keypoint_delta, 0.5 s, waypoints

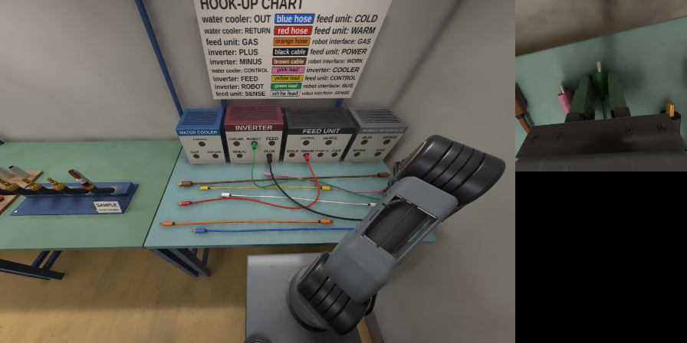R 577 610 369, 40 92 0, -2 0 -100, 21. Base. Camera 628, 0 76 65, 100 0 0

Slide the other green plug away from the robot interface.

R500477510500500510499499490 B500500500
